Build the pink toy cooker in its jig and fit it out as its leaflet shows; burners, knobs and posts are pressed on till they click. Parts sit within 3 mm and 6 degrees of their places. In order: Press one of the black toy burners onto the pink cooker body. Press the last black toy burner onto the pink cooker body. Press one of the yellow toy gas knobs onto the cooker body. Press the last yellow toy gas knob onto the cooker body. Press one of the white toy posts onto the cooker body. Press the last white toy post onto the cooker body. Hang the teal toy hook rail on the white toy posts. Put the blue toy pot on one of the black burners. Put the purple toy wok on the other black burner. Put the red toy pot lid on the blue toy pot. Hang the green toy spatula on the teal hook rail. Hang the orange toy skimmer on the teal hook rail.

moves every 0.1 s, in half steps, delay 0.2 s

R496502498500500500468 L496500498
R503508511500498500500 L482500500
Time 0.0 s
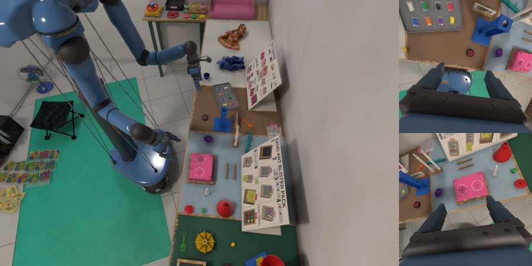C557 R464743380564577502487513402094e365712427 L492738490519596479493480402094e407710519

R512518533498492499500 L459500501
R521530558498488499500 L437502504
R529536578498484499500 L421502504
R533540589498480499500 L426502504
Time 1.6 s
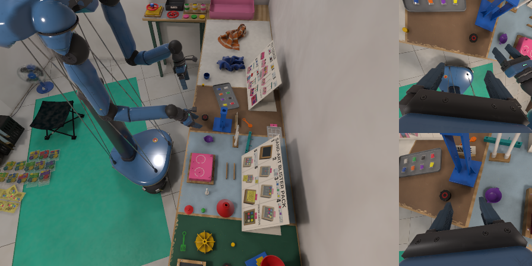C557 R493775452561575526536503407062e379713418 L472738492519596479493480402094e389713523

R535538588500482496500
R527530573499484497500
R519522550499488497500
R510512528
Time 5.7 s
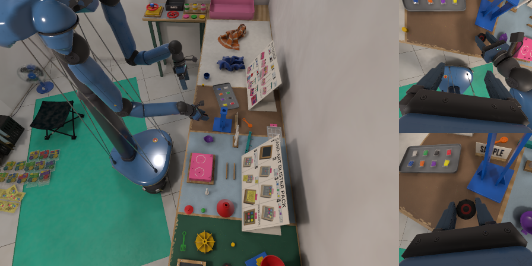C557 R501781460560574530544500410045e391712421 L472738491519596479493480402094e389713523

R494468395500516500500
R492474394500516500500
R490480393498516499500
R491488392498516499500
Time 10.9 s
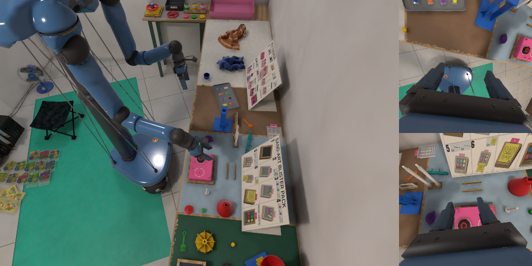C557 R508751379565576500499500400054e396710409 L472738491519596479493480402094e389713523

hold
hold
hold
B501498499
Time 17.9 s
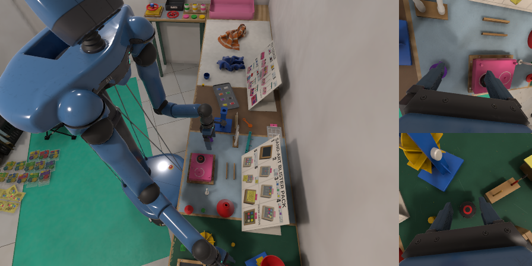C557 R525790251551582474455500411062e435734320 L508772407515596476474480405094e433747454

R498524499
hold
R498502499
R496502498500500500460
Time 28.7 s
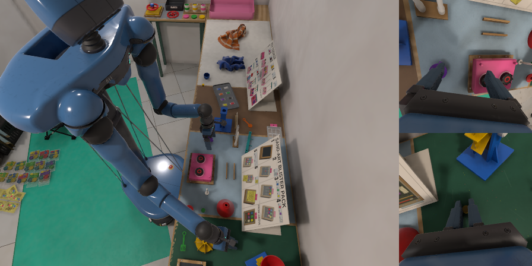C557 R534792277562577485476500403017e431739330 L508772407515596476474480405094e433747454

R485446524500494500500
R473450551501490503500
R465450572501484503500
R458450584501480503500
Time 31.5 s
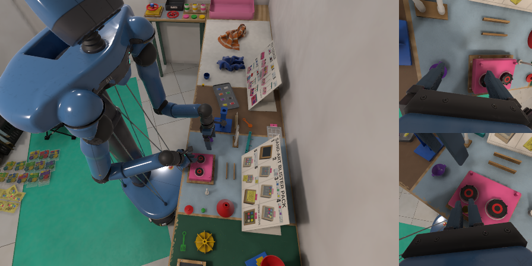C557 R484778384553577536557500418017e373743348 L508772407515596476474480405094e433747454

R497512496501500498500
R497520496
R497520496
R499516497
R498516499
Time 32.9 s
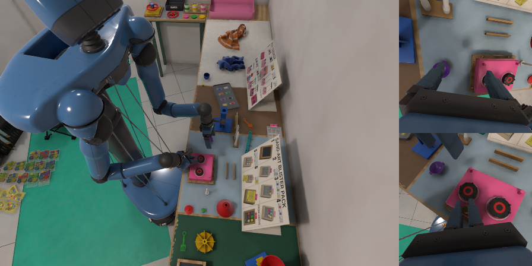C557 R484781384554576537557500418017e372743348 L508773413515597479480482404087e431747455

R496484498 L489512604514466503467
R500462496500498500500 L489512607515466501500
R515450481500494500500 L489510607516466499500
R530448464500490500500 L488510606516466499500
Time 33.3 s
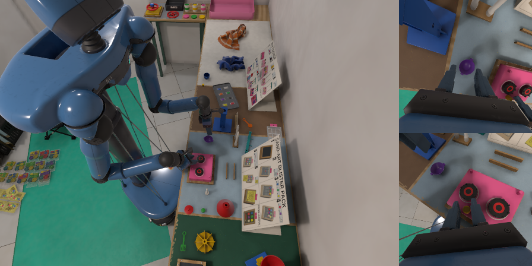C557 R484777384553576537557500418026e373743348 L506775435517598492504491401040e424747458

R546450450500486500500 L489510607514466498500
R555458441499482502500 L491510608515466497500
R562476433499482502500 L489510607516466495500
R564496429500482500500 L489510607514466494500
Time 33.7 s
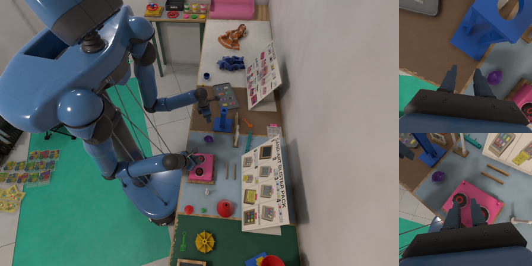C557 R494766375549576542565500424026e388746353 L505777459518598506530500405040e418747457

R559516434500482500500 L489510607514466494500
R552530444500484500500 L489510607515466492500
R538530457498488499500 L489508607516468490500
R525520470498492499500 L488508609516468490500
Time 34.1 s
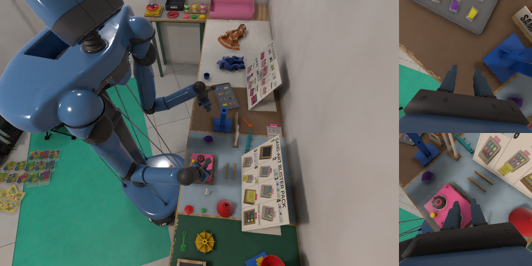C557 R507768361542576549575501434026e407747351 L503779483519596520553507416040e416746454

R511510483 L488508609514468489500
L488508609514468487500
L488508609515468485500
L489506607516468486500
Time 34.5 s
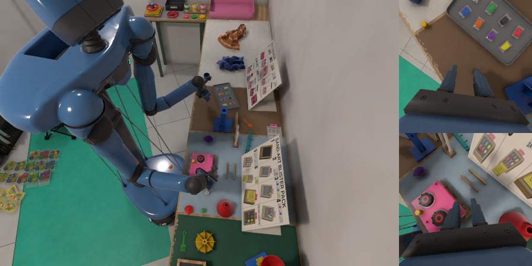C557 R511771357541576550577500437026e412747349 L501781507520592534573510432040e418747451

L489506607515468485500
L489506607515470485500
L491506604515472483500
L490506596514474482500
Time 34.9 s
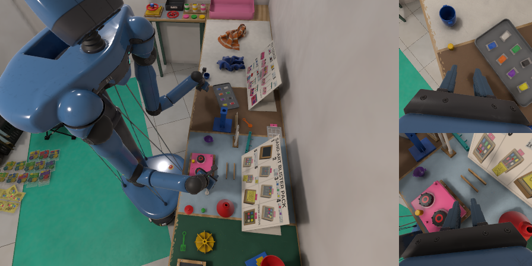C557 R511771357541576550577500437026e411747349 L499782531520586548587507452040e424747453

L491504574509480487500
L495502549507486490500
L497500523505492496500
hold
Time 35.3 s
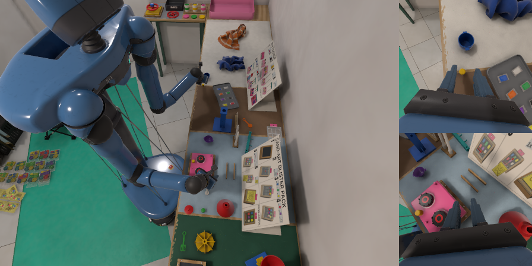C557 R511771357541577550577500436026e411747349 L498783547520580556594500466040e429747456

L498500499
hold
L498504499
L497520501501500498500
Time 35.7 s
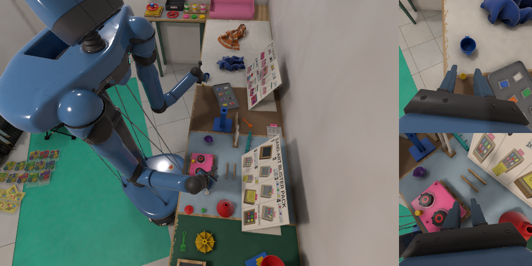C557 R511771357541577550577500436026e411747349 L498783548520580557594500467040e429747457

L496538503
L497546501
L498538499
L496522498
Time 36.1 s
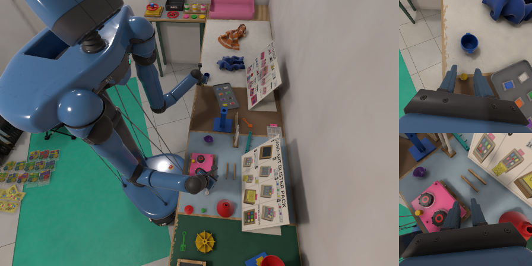C557 R511771357541577550577500436026e411747349 L498790549520579557595500467040e429747456

hold
hold
L498500499501500498460
hold
hold
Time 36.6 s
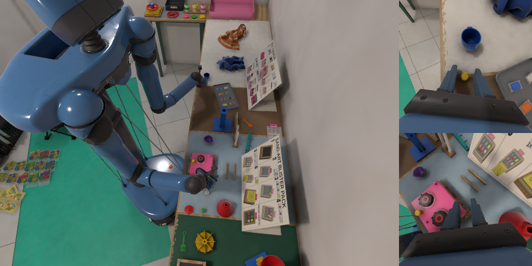C557 R511771357541577550577500436026e411747349 L498793549520579558594499467040e428747456

hold
hold
hold
hold
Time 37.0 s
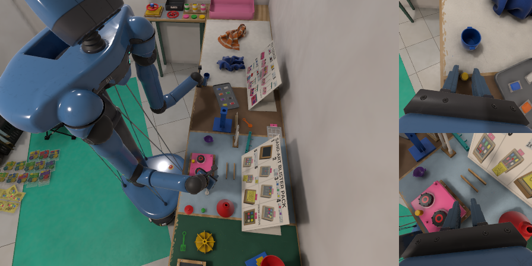C557 R511771357541577550577500436026e411747349 L498793549521579558594499467017e428747456

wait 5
L498498499
hold
hold
hold
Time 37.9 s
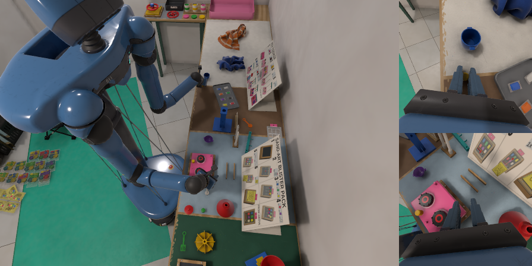C557 R511771357541577550577500436026e411747349 L498793549521579558594499467017e428747456

L498476499500502500500
L497450496499504502500
L497434492497510505500
L501430480495516506500
L505444446493522510500
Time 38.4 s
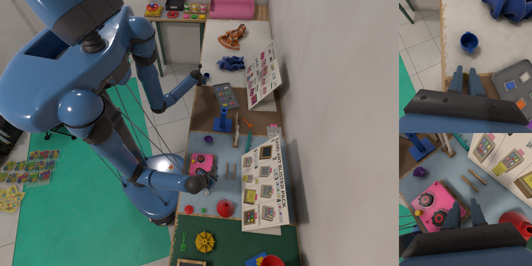C557 R511771357541577550577500436026e411747349 L498786549521580557594500465017e429747457

L509464410492530512500
L511476393490534511500
L511482388490532511500
L512488387488530510500
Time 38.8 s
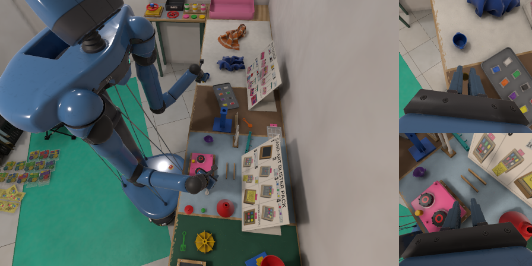C557 R511771357541577550577500436026e411747349 L500774535525584548585504448017e425747453

L512490387489530508500
L512492387488530505500
L512492387488532505500
L510492386490534506500
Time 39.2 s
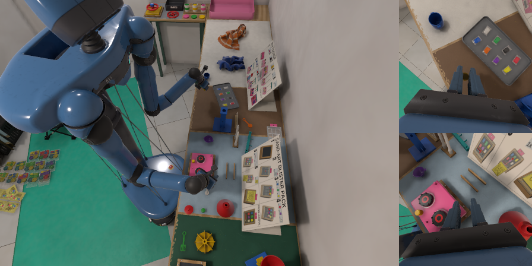C557 R511771357541577550577500436026e411747349 L502771511529589536571506430017e418746451

L505494386490534506500
L504494389491536504500
L503494391494536503500
L499496394495536502500
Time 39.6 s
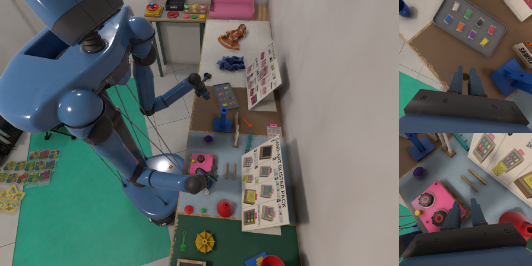C557 R511771357541577550577500436026e411747349 L504769487532592522551503414017e412746452

L496496394495538502500
L493496397495538502500
L491498396494536499500
L486498392494536499500
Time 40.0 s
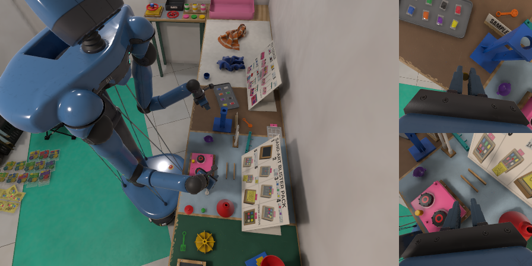C557 R511771357541577550577500436026e411747349 L504767462535593509522501402017e409745457

L485498386494536499500
L481498384493538496500
L479500385491538495500
L474500385492536494500
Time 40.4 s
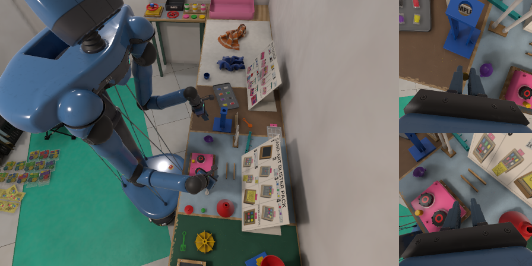C557 R511771357541577550577500436026e411747349 L502766442537593497498497400017e409745464

L471500386495536493500
L470500388495536493500
L469502387493536492500
L466504388494534490500
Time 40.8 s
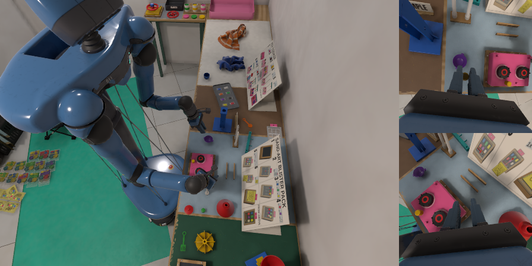C557 R511771357541577550577500436026e411747349 L496765418539591483471495404017e413745469

L466504388494534490500
L466506388492536489500
L465508389493536487500
L467514390494534486500
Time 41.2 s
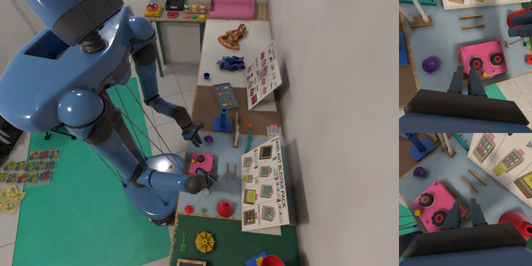C557 R511771357541577550577500436026e411747349 L489766394539587469447494415017e420746468

L471522399494532486500
L479538433496526487500
L489550469497520489500
L494546490497512494500
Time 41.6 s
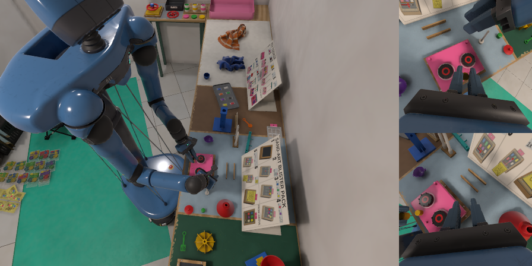C557 R511771357541577550577500436026e411747349 L483769373539581456428498431017e425747465

L496532498
L497518501
hold
L497502496
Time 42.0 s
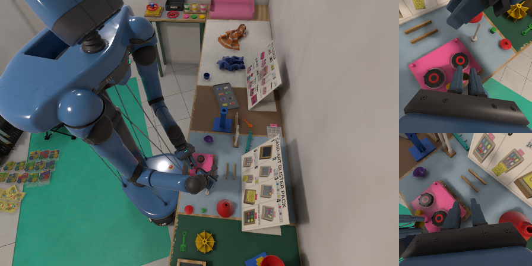C557 R511771357541577550577500436026e411747349 L483777371539579452423499436017e423746467

hold
hold
hold
L498510499
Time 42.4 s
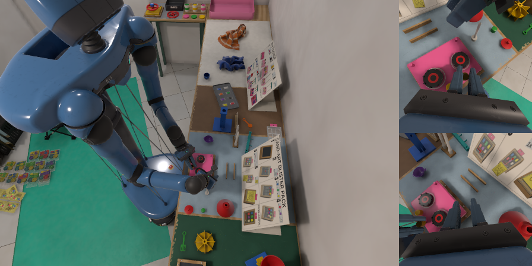C557 R511771357541577550577500436026e411747349 L483777371539579452423499436017e423746467

L499516502503502499500
L499516502
L498514499
L496514498
L496514498
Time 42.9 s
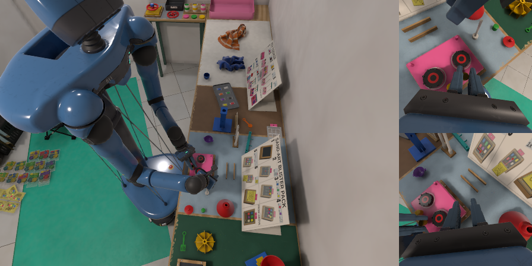C557 R511771357541577550577500436026e411747349 L483780371539579453422500437017e423746468

L496518500
L498512499
L496512500
hold
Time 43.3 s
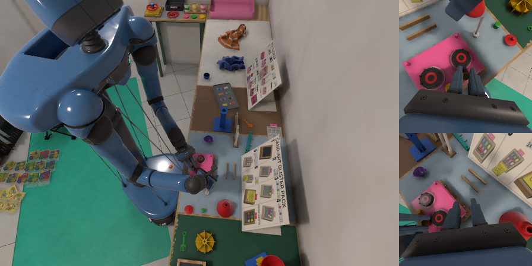C557 R511771357541577550577500436026e411747349 L483782371539579452422500437017e423746468

hold
L498506499
L498502499502500501510
L499500497502500501509
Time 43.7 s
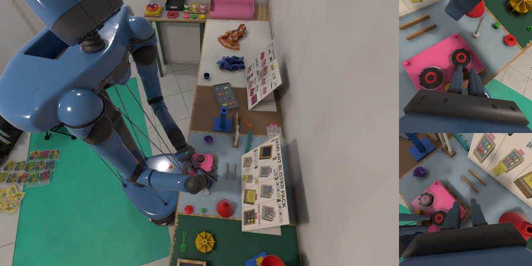C557 R511771357541577550577500436026e411747349 L483782371539579452422500437017e423746468

hold
hold
L496498498
L496478498500498500500
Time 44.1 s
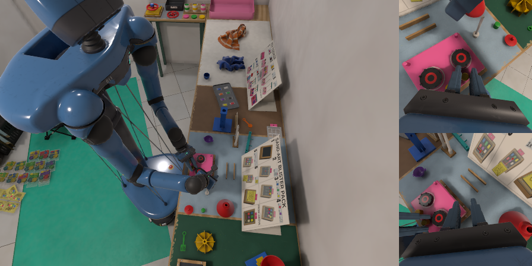C557 R511771357541577550577500436026e411747349 L483782371538580453422500437027e423746468

L501458503500494500508
L519456519502490501500
L541460539504484502500
L556464556503476504500
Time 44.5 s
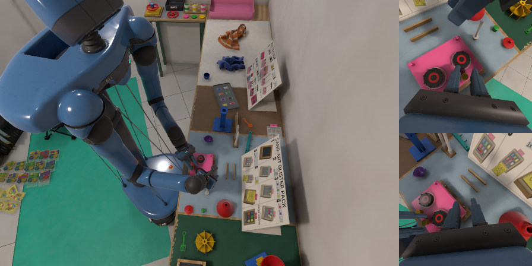C557 R511771357541576550577500436026e411747349 L485774373540580455425500434026e423747467

L566468568503468504500
L570472573504466502500
L570476573504464502500
L572482574504464502500
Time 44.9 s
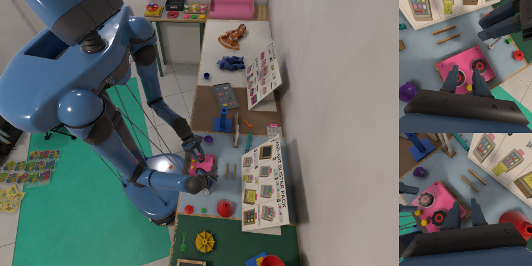C557 R511771357541577550577500436026e411747349 L497768385545581464438499421034e423747464

L574488574503466499500
L574498574501466498500
L574506574502464496500
L573514576502464496500
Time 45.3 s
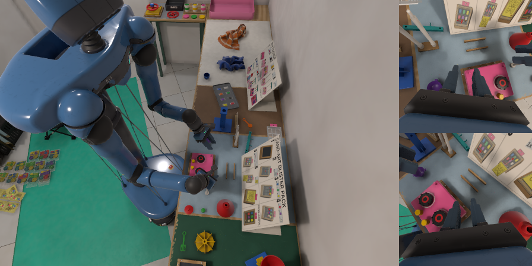C557 R511771357541576550577500436026e411747349 L516764403553582478463499407034e425747459

L572518574502466496500
L570522570500468496500
L563522564501470494500
L548518552501476494500
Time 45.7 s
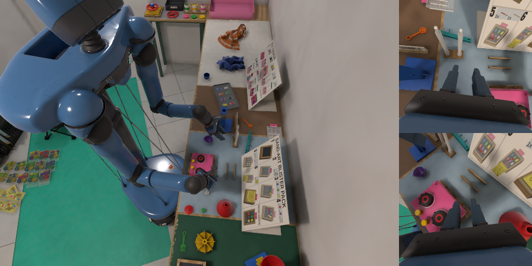C557 R511771357541577550577500436026e411747349 L530767418557581491485500401034e430747456

L530510534500482496500
L514504516
R496502498
L498502499
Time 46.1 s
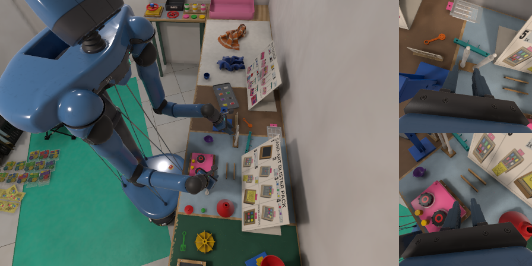C557 R511771357541577550577500436026e411747349 L540770428560580500501500400034e433747455

hold
hold
hold
L508514497
L519528499501498498500
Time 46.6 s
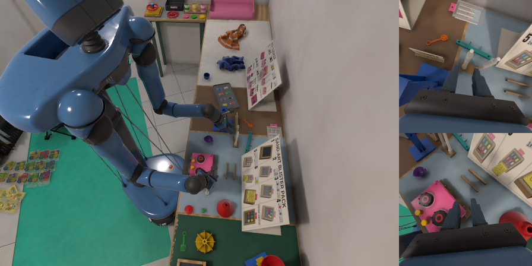C557 R511771357541577550577500436026e411747349 L540770428560580501501500400034e432747455

L522534498
L522532498
L519528499
L514524498
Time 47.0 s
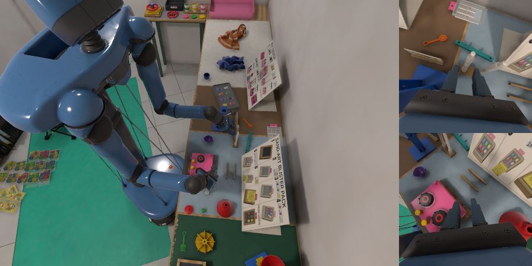C557 R511771357541577550577500436026e411747349 L545777428561579501502500400034e435747454

L507514499
hold
hold
L496500498500500500466
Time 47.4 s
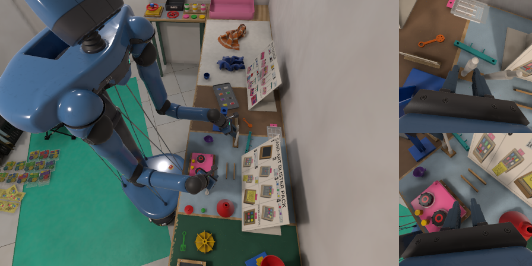C557 R511771357541577550577500436026e411747349 L548780428561579501502500400034e437747454

hold
hold
hold
hold
hold
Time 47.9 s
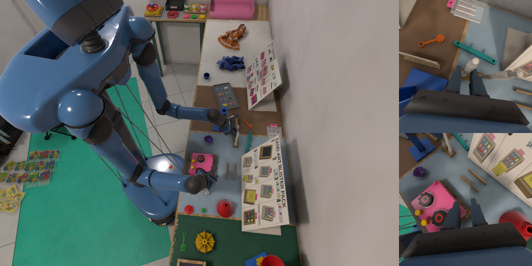C557 R511771357541577550577500436026e411747349 L547780428561579501502500400011e436747454

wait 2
L499488497
L498476499
L496464498500502500500
L495456497
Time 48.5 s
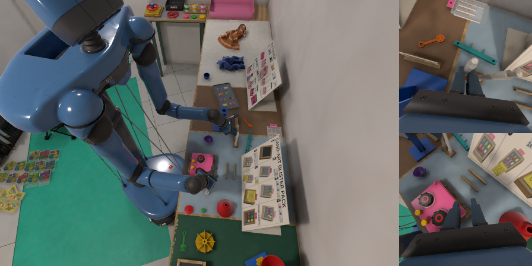C557 R511771357541577550577500436026e411747349 L548778428561579501502500400011e437747453

L478458495500504500500
L455468495500508500500
L428480483502514501500
L410488469502520501500
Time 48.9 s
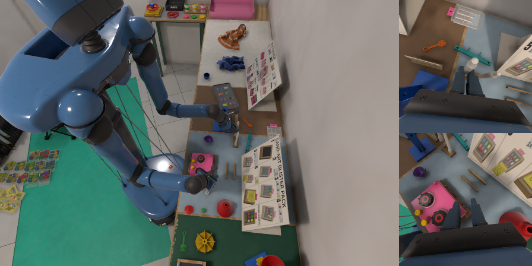C557 R511771357541577550577500436026e411747349 L543769428561579499498500400011e435747454

L405492453499524502500
L411492438499524502500
L418490428500524500500
L422488425500524500500
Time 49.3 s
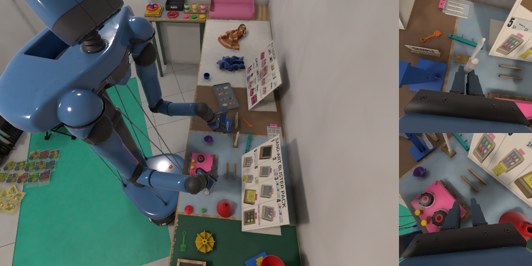C557 R510771357541576550577500437026e411747349 L526766420560580490484500401011e422747460

L422488424499524502500
L424488425497524501500
L435490435498522499500
L447494450498516499500
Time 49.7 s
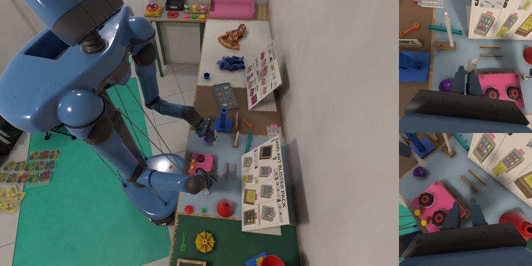C557 R511771357541577550577500436026e411747349 L509763405557580480467500406011e419746466

L469506468500510500500
L486516484
L495514493
hold
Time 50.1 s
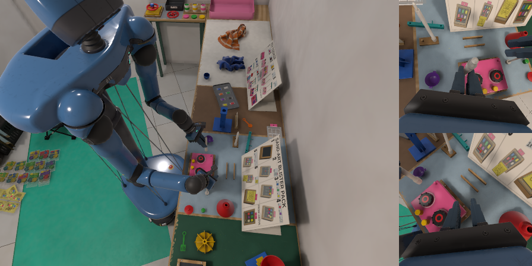C557 R511771357541577550577500436026e411747349 L500763396555579474457501410011e420746468

hold
hold
L514504489
L530508482
L534510482
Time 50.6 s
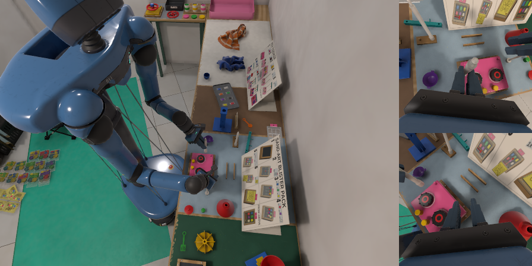C557 R510771357541577550577500436026e411747349 L501764395555579474457500410011e420746467

L529512483498502499500
L514514489
L502516496
L496516498
